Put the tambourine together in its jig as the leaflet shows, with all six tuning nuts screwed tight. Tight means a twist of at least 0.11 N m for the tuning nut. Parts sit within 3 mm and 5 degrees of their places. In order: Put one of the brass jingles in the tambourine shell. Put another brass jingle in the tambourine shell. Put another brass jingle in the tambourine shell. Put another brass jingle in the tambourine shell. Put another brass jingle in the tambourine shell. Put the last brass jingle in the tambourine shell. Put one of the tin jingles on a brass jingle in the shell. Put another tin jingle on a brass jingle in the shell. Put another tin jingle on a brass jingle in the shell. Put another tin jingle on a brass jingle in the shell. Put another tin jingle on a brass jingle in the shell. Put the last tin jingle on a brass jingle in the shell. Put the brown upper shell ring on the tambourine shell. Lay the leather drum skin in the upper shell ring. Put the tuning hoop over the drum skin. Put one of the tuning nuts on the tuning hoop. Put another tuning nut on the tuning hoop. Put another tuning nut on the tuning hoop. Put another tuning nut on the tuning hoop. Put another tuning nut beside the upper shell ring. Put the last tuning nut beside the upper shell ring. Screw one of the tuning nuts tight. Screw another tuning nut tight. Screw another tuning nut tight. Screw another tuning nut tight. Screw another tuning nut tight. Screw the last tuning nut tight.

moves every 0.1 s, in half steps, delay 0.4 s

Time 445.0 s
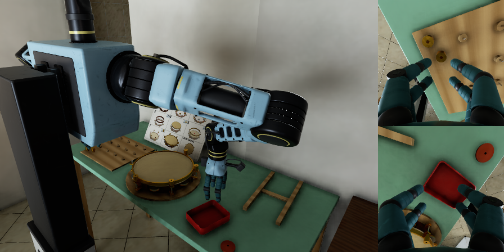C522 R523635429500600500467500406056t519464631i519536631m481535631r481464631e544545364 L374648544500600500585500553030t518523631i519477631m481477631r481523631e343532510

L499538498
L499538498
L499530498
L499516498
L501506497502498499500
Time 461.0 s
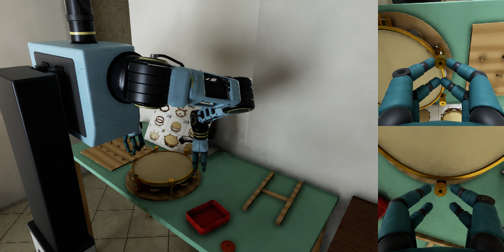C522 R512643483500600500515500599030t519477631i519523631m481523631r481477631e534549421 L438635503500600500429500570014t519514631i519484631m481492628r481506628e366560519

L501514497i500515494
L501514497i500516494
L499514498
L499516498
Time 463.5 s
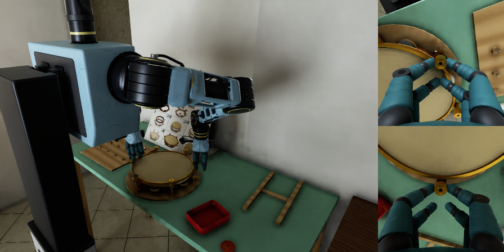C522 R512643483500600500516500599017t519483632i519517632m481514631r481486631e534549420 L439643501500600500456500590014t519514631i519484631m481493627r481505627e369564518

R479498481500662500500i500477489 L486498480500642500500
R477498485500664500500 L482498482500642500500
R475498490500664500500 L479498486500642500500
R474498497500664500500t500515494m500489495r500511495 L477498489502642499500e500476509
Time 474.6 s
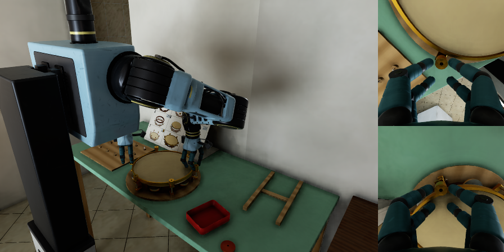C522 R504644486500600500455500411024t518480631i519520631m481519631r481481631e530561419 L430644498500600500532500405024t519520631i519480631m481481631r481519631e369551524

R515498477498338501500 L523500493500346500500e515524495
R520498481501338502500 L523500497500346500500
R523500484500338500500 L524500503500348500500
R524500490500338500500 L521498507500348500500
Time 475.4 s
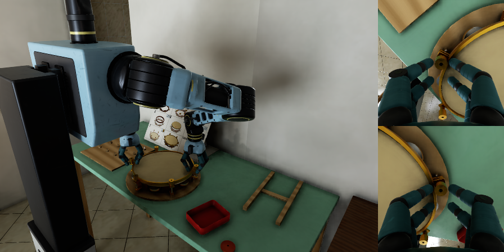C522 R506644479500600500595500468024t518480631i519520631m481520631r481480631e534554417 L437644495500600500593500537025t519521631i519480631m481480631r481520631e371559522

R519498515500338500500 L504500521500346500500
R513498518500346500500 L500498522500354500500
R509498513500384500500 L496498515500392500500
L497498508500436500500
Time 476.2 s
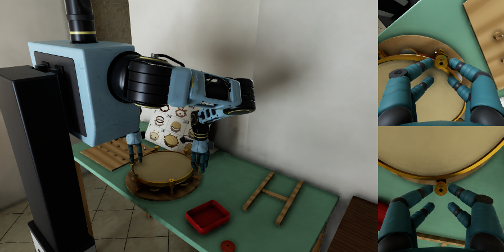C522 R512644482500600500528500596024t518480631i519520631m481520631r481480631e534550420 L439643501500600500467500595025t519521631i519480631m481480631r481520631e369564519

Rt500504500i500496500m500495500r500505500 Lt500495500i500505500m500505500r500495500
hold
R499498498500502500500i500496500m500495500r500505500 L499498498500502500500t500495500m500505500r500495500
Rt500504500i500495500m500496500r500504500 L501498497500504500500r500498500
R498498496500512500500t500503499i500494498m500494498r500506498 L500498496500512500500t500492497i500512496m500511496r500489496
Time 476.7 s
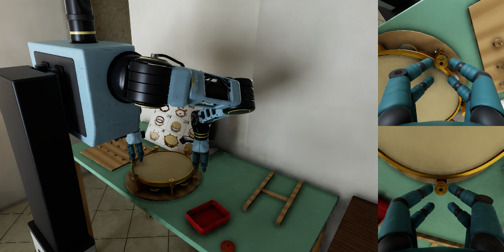C522 R513644483500600500521500598024t518480631i519520631m481520631r481480631e534550420 L439643501500600500460500592025t519521631i519480631m481480631r481520631e369564518

R496500488500550500500t500511495i500482492m500483492r500517492 L502500490500548500500t500485493i500523489m500521489r500479489
R492500484500596500500t500518491i500472485m500474485r500526485e505498493 L503500483500592500500t500481491i500529485m500526486r500474486
R487500479500634500500t500518492 L502498477500628500500t500484492i500526486m500517490r500483490e515490512
R483498479500652500500t500519492i500472485m500481489r500519489 L497498472500646500500t499483493i500526487m500515492r500485492e516486514
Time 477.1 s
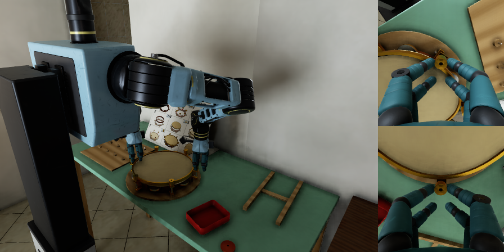C522 R513644483500600500521500598018t518483631i519517631m481515631r481485631e534550420 L439644501500600500461500592018t519517632i519483631m481484631r481516631e369564518

R479498481500660500500i500471485m500481489r500519489 L491498473502652499500t499484493e512482514
R476498488500662500500i500471484r500520488 L487498475500656500500
R474498493500662500500t500519491m500480488 L483498479500656500500
R474498497500662500500 L480498483500656500500
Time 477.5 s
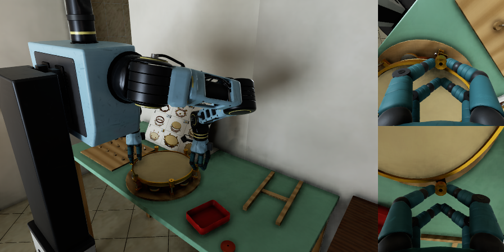C522 R512644481500600500556500583014t518485630i519515630m481505627r481495627e535550419 L440644500500600500497500600013t519514630i519485631m481495627r481505627e370564519

R475498504502662499500t501518492i500472485m500481489r500519489 L478498487500656500500
R475498508500662500500 L475498490500656500500
R478498514500662500500 L474498497500656500500
R482498518500662500500 L474498502500656500500e494470510
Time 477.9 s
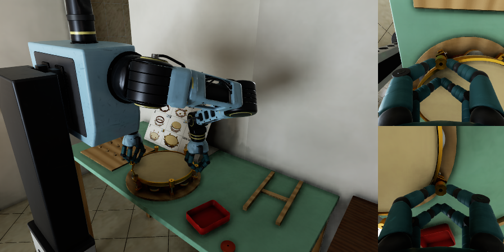C522 R509644479500600500599500513013t518485630i519515630m481505627r481495627e535551418 L438644496500600500570500571013t518515630i519485631m481495627r481505627e372561521

R488498522502662499500 L477498507500656500500e495468512
R494498523501664497500i500473486m500482490r500518490 L479498511502656499500e495468512
R498498523501664497500 L481498516500656500500
R505498522500662500500t500517493m500483490r500517490 L485498519500656500500
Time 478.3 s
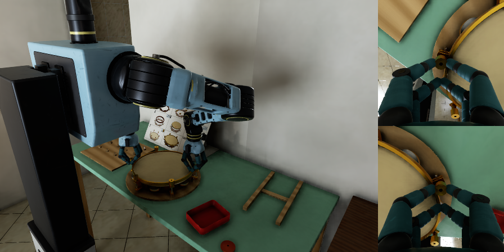C522 R505644480499600500575500434013t519485630i519515630m481505627r481495627e534555418 L435644495500600500600500496013t518515630i519485631m481495627r481505627e371558522

R511498521500662500500 L490498521500656500500
R514498520502662499500t499516494i500474487m500484491r500516491 L496498522500656500500
R519498515501662497500i500475487 L500498522502656499500
R521500510502662499500t500515494m500485492r500515492 L505498522500656500500e517478512
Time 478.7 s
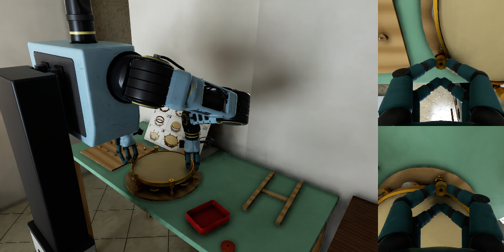C522 R503644484500600500498500400013t519485630i519515630m481505627r481495627e531558419 L431644496500600500565500424013t518515630i519485631m481495627r481505627e370553524

R523500506500662500500t500514494i500476488m500486492r500514492 L510498520500658500500e522478513
R525500501500662500500t500513494i500477489m500487493r500513493 L515498517500658500500e528478515
R524498495500662500500t500513495i500478490 L518498513500656500500t500484494m500514493r500486493
R524498490499654498500m500488494r500512494 L521498510500648500500
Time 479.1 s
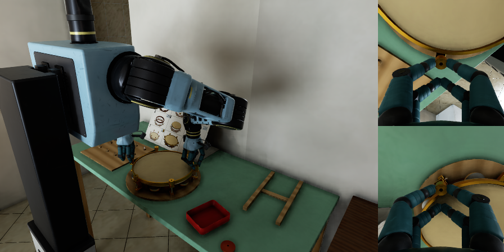C522 R505644487500600500423500436014t518485630i519515631m481505628r481495628e529562419 L430644500500600500488500401013t518515630i519485631m481495627r481505627e370550525

R517498489500616500500 L516498505500610500500
L510498502500566500500t500485494i499525488
Rt500512495i500479490 Lt500485494i499523489m500512494r500487494
Rt500510496i500482492m500492496r500508496 Lt500486494i499522489m500511494r500488494
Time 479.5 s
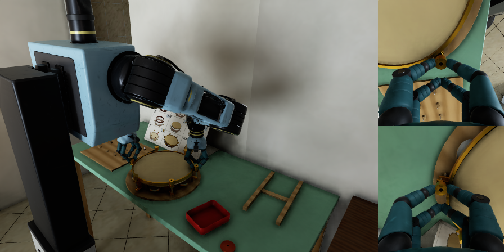C522 R509644488500600500401500516014t518485630i519515631m481506628r481495628e528565418 L432644503500600500419500442013t518515630i519485631m481495627r481505627e373547527

Rt500506498i500489496m500498499r500502499 Lt500487495i499522490m500511495r500489495
Rt500504499i500491497m500499500r500500499 Li499521491m500510495r500490495
Rt500503499i500493498m500499500r500501500 Lt500491496i499516493m500507496r500493496
R499500498499498498500t500502500i500497499m500499500r500501500 L499498498502498499500t500497499i500506498m500503499r500497499
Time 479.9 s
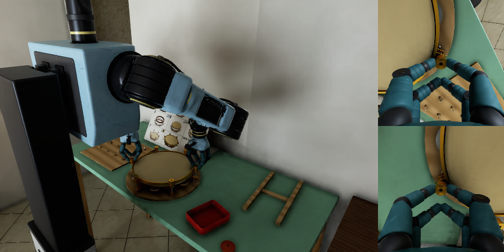C522 R511644487500600500421500561014t518485630i519515631m481506628r481495628e528566416 L434644504499600500401499485013t519515631i519485631m481495627r481505627e376546528

R497500499500488500500t500499500i500501500m500500499r500501500 L496498497500488500500t500501500i500499500m500499500r500501500
R492500502500450500500t500497500i500503500m500502500r500498500 L491498496500452500500t500503500i500497500m500497500r500503500
R486500503500404500500t500496500i500504500m500504500r500496500 L485498492500408500500t500504500i500496500m500496500r500504500
R479498504502368499500 L482500487500374500500
R476498501502350499500t500499500i500501500m500507501r500493501 L480500483500356500500
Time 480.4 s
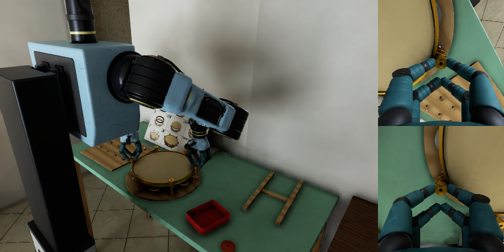C522 R511644487500600500421500562016t518484631i519516631m481507628r481493628e528566416 L434644504500600500401500486014t519515631i519485631m481494628r481506628e376546528

R474498497500344500500i500501500m500508502r500492502 L483500479500350500500m500494501r500506501e477514489
R476498492500342500500t500499500m500508502r500492502 L486498478500348500500m500493502r500508502e482512491
R478498487500340500500t500499500m500506502r500494502 L492498475500346500500t500501500m500492502r500508502
R482498482500340500500m500504501r500496501e510476506 L496498475500346500500m500494502r500506502
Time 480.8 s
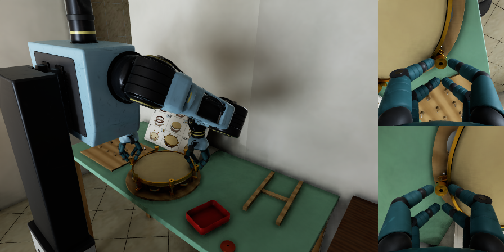C522 R509644488500600500404500528023t518480631i519519631m481510628r481490629e528565417 L433644503500600500412499452022t519519631i519481631m481490628r481509628e373547527

R484500477498340501500e513474503 L502500472500346500500m500496501r500504501
R489498474498342501500m500502500r500498500 L504500473501346502500m500497501r500503501
R493500472498342501500 L510500475500346500500
R500498473500340500500 L514498479500346500500
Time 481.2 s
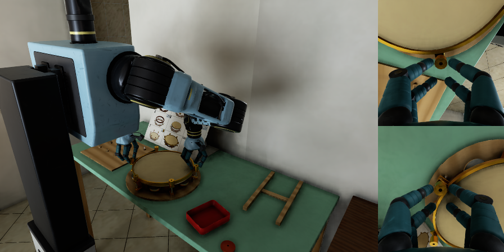C522 R505644488500600500414501448024t518480631i519520631m481518630r481482630e529562419 L430644501500600500473500404024t519520631i519480631m481484629r481516630e370549525

R504500473500340500500 L520498481500346500500
R509498473500340500500 L521498485500346500500e513524495
R512500476498340501500 L524498490500346500500
R519498479498340501500 L522500495500346500500
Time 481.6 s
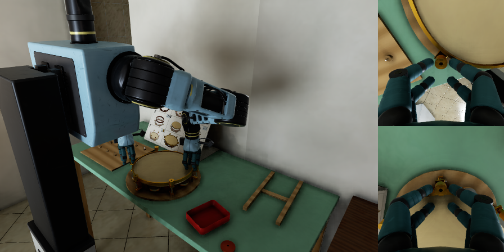C522 R503644484500600500482500402025t518479631i519520631m481520631r481480631e531559419 L431644497500600500552500414024t519521631i519480631m481480631r481520631e369553524

R521498485498340501500 L523500502500348500500
R523498488501340502500 L522500504500348500500
R524498495501340502500 L521498510500346500500
R524498499500340500500 L520498512500346500500
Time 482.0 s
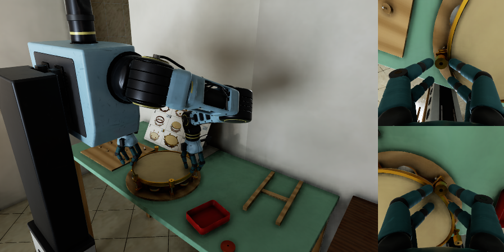C522 R504644481500600500562500421025t518479631i519520631m481521631r481479631e533555418 L434644495500600500598500479024t519521631i519480631m481480631r481520631e370557523

R525500505500342500500 L514498515500346500500e503516492
R522500509500342500500 L509500518500346500500
R519498515500340500500 L505500522500346500500
R514498515500348500500 L500500522498354501500
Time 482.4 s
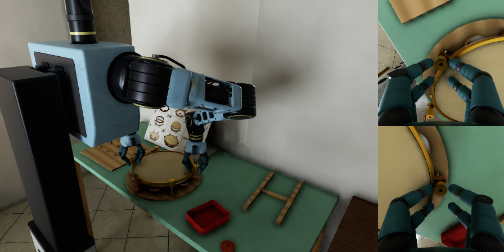C522 R508644479500600500600500494025t518479631i519520631m481521631r481479631e535552417 L437644496500600500583500556024t519521631i519480631m481480631r481520631e371560521

R508498512500386500500 L499498516500392500500
R505498506 L499498507500436500500
R504498503500470500500
hold
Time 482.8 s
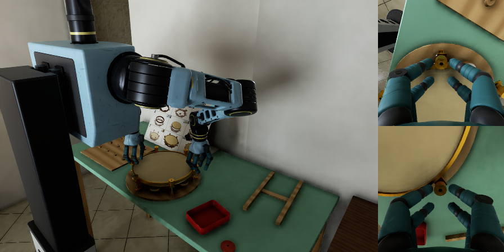C522 R511644481500600500571500570025t518479631i519520631m481521631r481479631e535550418 L439644499500600500516500599024t519521631i519480631m481480631r481520631e371563520

R499500498
hold
Rt500505500i500495500m500496500r500505500 Lt500496500i500505500m500504500r500495500
R498498496500502500500 L499500498500502500500
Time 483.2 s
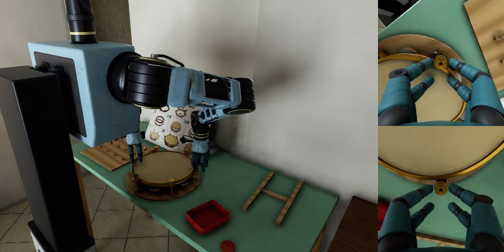C522 R512644482500600500530500595025t518479631i519520631m481521631r481479631e534550420 L439644501500600500469500595024t519521631i519480631m481480631r481520631e369564519

Ri500495500m500496500 Lt500496500m500504500
R498498496500504500500t501500500i500495500m500496500r500505500 L499500498500504500500t500496500i500502500m500504500r500496500
R498498496500512500500t500501500i500498499m500499500r500501500 L500498496500510500500t500497499i500506498m500505498r500495498
R495498491500550500500t500508497i500487495m500489496r500511496 L500498491500546500500t500489496i500518492m500516493r500484493
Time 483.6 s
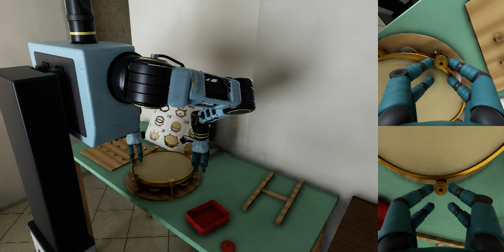C522 R512644482500600500528500596021t518481631i519519631m481519631r481481631e534550420 L439644501500600500468500595021t519519631i519482631m481481631r481519631e369564519

R492500484502596499500t500517493i500476488m500478490r500521489 L501498484500586500500t500483492i500529485m500525487r500474486
R487500479502632499500t500521490i500469483m500472485r500527484e506502490 L500498478500620500500t500481491i500530483m500524486r500475486e514490511
R483498479502652499500t500519491i500471484m500481488r500519488 L496498475502636499500t500481491i500530484m500519489r500481489e515486512
R478498484500658500500i500472486m500483491r500517491 L492498475502642499500t500482492m500518490r500482490
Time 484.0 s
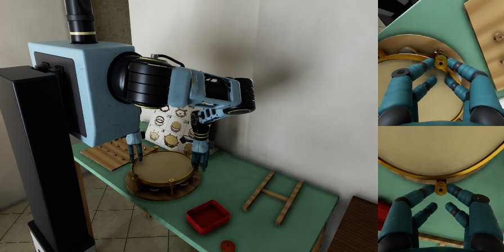C522 R512644482500600499532501595018t519483631i519517632m481516631r481485631e534550420 L439644501500600500471500596017t519516631i519483631m481486630r481513630e369564519

R476498488500662500500t500518493i500473486m500484492r500516492 L486498478500644500500i500529485r500483490
R474498493500662500500m500485492r500515492 L484498481500646500500
R475498499500662500500t500517493 L480498483500646500500i500528486m500517491
R475498504500662500500t500516493i500475487m500486492r500514492 L478498487500646500500t499483493i500527486m500516491r500484491
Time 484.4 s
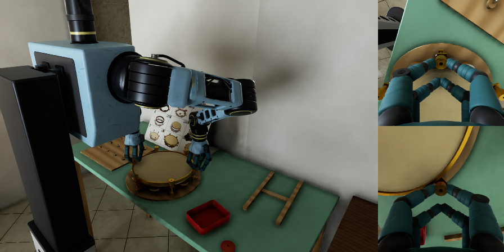C522 R510644480500600500583500556013t518485630i519515631m481505627r481495627e535550418 L439644498500600500530500595013t519515630i519485630m481494627r481505627e371563520

R476498510500662500500t500515493i500476488m500488493r500512493 L478498491502646499500e498476510
R480498514500662500500t501514494i500478489m500489494r500511494 L476498497502646499500t500484493e496474511
R484498517502662499500i500478490m500490495r500510495 L476498501502646499500i500526487m500515492r500485492e496472511
R488498522502662499500 L478498505500646500500
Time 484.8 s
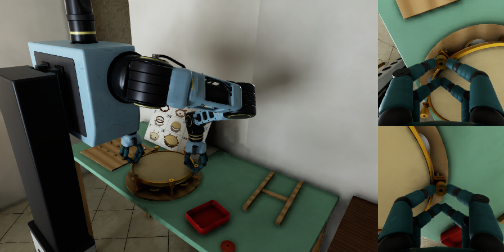C522 R507644479500600500597500474013t518485630i519515631m481506627r481495627e535552418 L437644495500600500588500547013t519515630i519485631m481494627r481505627e371560521

R493498521502662499500t500513495i500478490 L479498508500646500500
R500498522502662499500i500479490m500490495 L481498512500646500500
R505500522500662500500 L485498514500646500500t499485494i500525488m500514493r500486493
R510500520500662500500 L488498517500646500500
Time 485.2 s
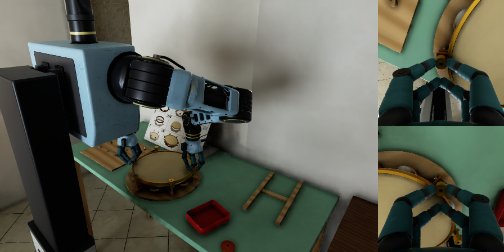C522 R504644482500600500543500410013t519485630i519515631m481506628r481495627e533556418 L434644495500600500596500472013t519515630i519485631m481494627r481505627e370557523

R513498518500656500500t500512495m500491495r500509495 L491498518500638500500i500524488
R512498510502616499500i500480491r500509496 L496498513502602499500m500513493r500487492e505482506
L496498506502560499500
R503498501502530499500 L498498501t500486494i500523489r500488493
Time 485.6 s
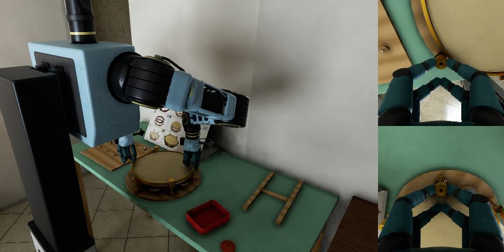C522 R504644486500600500460500408014t518485630i519515631m481506628r481495627e530560419 L431644497500600500549500413013t519515630i519485631m481494627r481505628e369553524

Ri500478490r500510495 L499498498500510500500
Lm500512493
hold
hold
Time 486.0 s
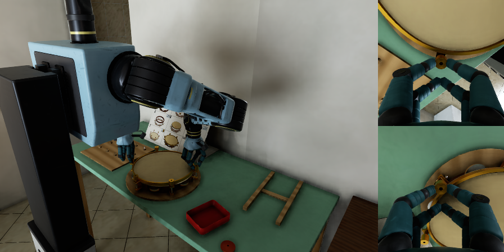C522 R505644488500600500416500446014t517486630i519515631m481506628r481495628e529562419 L430644499500600500499500400013t518515630i519485631m481494628r481505627e369550524

R507500496499528498500 L499498503500530500500
R511500499499558498500 L499498507500562500500
R515500499500580500500i500480491r500509496 L501498511500586500500
R517498498500586500500 L504498512500594500500
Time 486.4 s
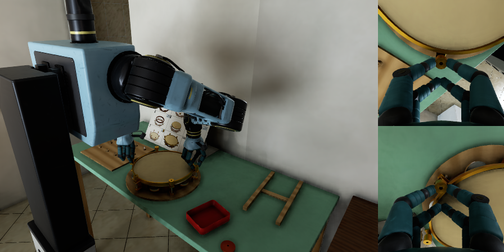C522 R505644488500600501414500448013t518486630i519515631m481506628r481495628e528562419 L430644500500600500496500400013t519515630i519485631m481494627r481505627e369550525

R518498495500584500500e501504497 L505498511502590499500
R516500492500578500500 L506498508502584499500
R514500488499566498500 L505498506502572499500
R511498486500554500500t502510497i499484493m500492497r500508496 L506498504501560502500
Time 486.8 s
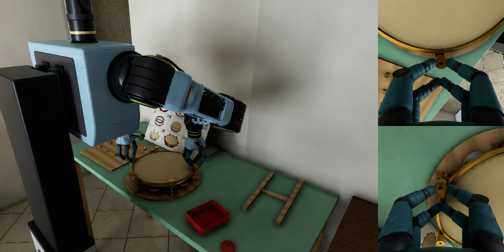C522 R506644489500600500404500474012t517486630i519514631m481506628r481495628e528563419 L430644501500600499468500405013t519515630i519485631m481494627r481505627e370549525

R506498486498536501500t502509497i499485493m500493497r500507496 L505498502501540502500
Ri499485494
Rt501509497i499485494m500494497r500506497 L501498497
Rt501508497i499486494m500495498r500505498 Lt499485494i500524488m500513493r500487493
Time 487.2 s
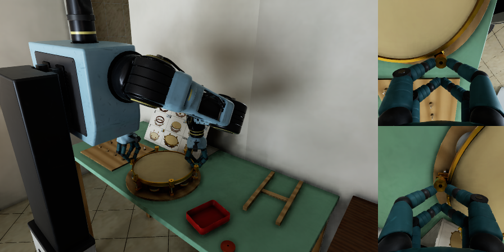C522 R509644490500600501401500513010t517487630i519513630m481506628r481495628e528564419 L431644503500600500431500428013t519515630i519485631m481494627r481505627e371548526

R499500489i499487494m500496498r500504498
Rt501507497i499488494r500503498
R500498496500500500500i499488495m500497498
Ri498488495
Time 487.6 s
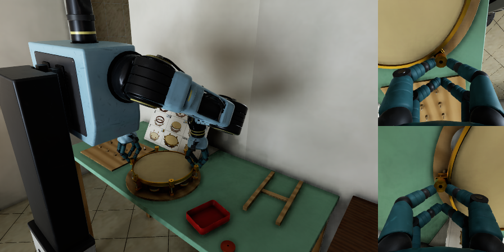C522 R509644489500600500403500525011t518486630i519513631m481507628r481495628e528564418 L432644504499600500422500437013t519515630i519486631m481494627r481505627e372547526

Ri498488495
R499498494i498488495r500503499
R500498496500500500500i498488495
Ri498488495
Ri498488495
Rt501506498i498488496
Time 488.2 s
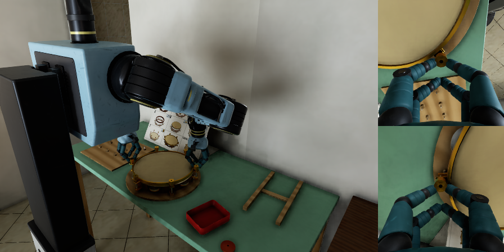C522 R510644489500600501403500526011t518486630i519514630m481507628r481494627e528564418 L432644504499600500422500438012t518515630i519486630m481494627r481505627e372547526

R500498496500500500500i498488496
Ri498488496
Ri498488495
Ri498489495
Ri498489495
Rt500504498i499494497m500498499r500502499 Lt500492497i500513494m500507496r500493496
R499500489500496500500t500501500i500499500m500499500r500501500 Lt500499500i500501500m500501500r500499500
R497500486t500498500i500502500m500502500r500498500 Lt500502500i500498500m500498500r500502500
Rt500496500i500504500m500504500r500496500 Lt500504500i500496500m500496500r500504500
Rt500491500i500509500m500510501r500489501 Lt500507500i500493500m500490501r500511501
Rt500491500i500509500m500512502r500487502 Lt501509500i500492500m500488502r500513502
Rm500511502r500488502 Lt501505501m500489503r500513503
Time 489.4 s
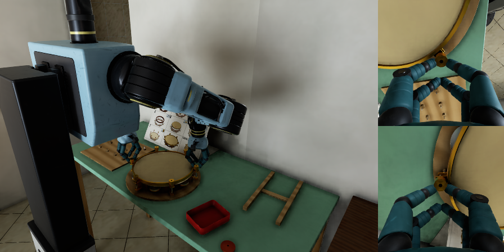C522 R510644490500600501404500527011t518486630i519514630m481507628r481494628e528564418 L432644504499600500422500438013t518515630i519486631m481493628r481505628e372547526

Rt500498500i500503500m500508502r500492502 Li500497500m500492502r500509502
R499490498r500495501 L499490498t500499500m500495501
R497472495m500503501r500497501 L501472497t500499500r500503501
R495460491499500498500 L505458497m500498501
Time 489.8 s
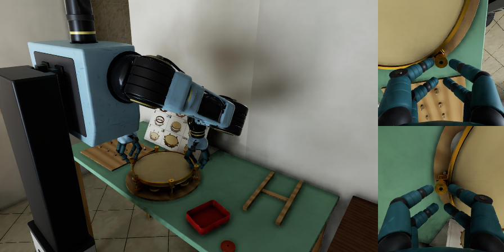C522 R509644488500600501403500526027t518478631i519521631m481515629r481486629e528564418 L432644503500600500422500438026t518522630i519480631m481486629r481514629e372547526

R490460489 L513458500
R483470488498498501500 L526468503502496499500r500501500
R471480488498494501500 L538482508500488500500
R461488486498472501500 L551490512500462500500
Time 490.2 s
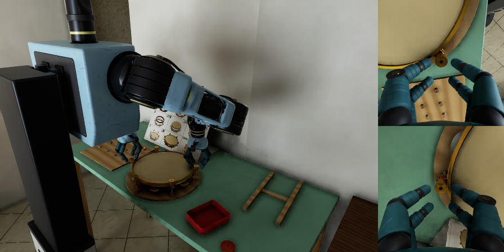C522 R509643488500600501403500525032t518476631i519524631m481522631r481478630e529564417 L432643503500600500422500438031t519524631i519476631m481478630r481522631e372547526

R453494481500428500500 L557494516500422500500
R449496479500386500500 L562496516500386500500
R446498478500358500500 L564498517502362499500
R445498476500348500500 L564498515502352499500e548524502
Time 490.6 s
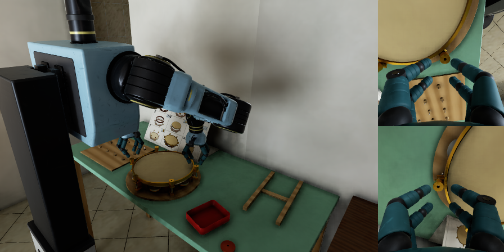C522 R507638487500600500403500525032t518476631i519524631m481523631r481477631e530562417 L435637504500600500423500436031t519524631i519476631m481477631r481523631e372546527

R446498478498344501500 L564498517502348499500e548520502
R446500478498342501500 L564498517500346500500
R446500478498340501500 L564498517500346500500
R446500478498340501500 L564498517502346499500
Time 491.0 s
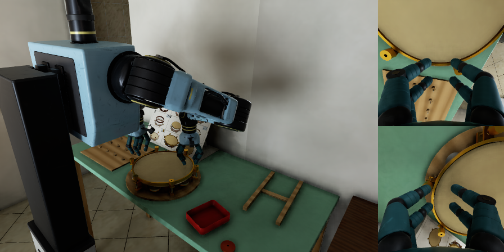C522 R500637484501600500402501478032t518476631i519524631m481523631r481477631e531561417 L444637507499600500462500408031t519524631i519476631m481477631r481523631e379548528

R446498478501340502500 L564498517502346499500
R446498478500340500500 L564498517502346499500
R446498478500342500500 L564498515502346499500
R446498478500342500500 L564498515502346499500
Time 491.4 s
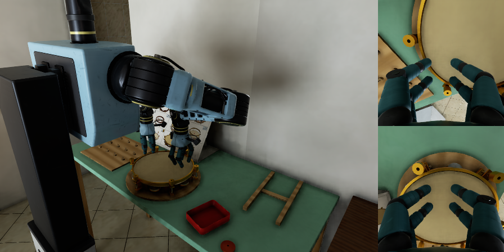C522 R491637481501600500451500413032t518476631i519524631m481523631r481477631e530558420 L454637510499600499541500409031t519524631i519476631m481477631r481524631e386552528

R446498478498342501500 L564498515502346499500
R446498478498340501500e483472533 L564500517502344499500
R444500479498340501500 L564498517502344499500
R446500478500340500500 L564498517500346500500e555520481
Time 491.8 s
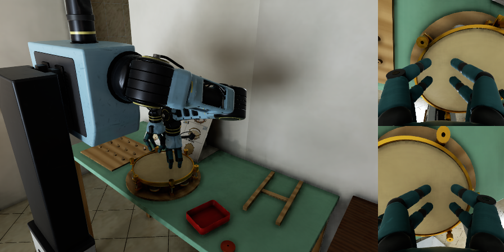C522 R483637478500600500533500406032t518476631i519524631m481523631r481477631e529555423 L464637513499600499594500467031t519524631i519476631m481477631r481524631e393557526

R446500478501340502500 L564498517500346500500
R445498476498340501500 L564498517502346499500
R446498478498342501500 L564498515502346499500
R446498478500342500500 L562498516502346499500
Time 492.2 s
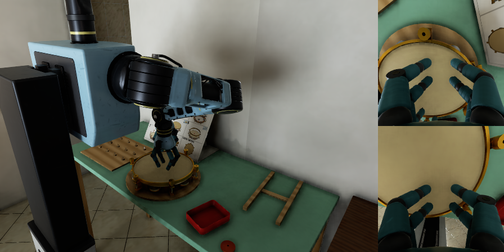C522 R475637475500600500592500462032t518476631i519524631m481523631r481477631e527552428 L474637516500600500588501547031t519524631i519476631m481477631r481524631e401561524

R446498478500342500500 L562498516502346499500
R446498478501340502500 L562498516502346499500
R447500480498340501500 L556498514502346499500
R450500481498340501500 L548500511500360500500
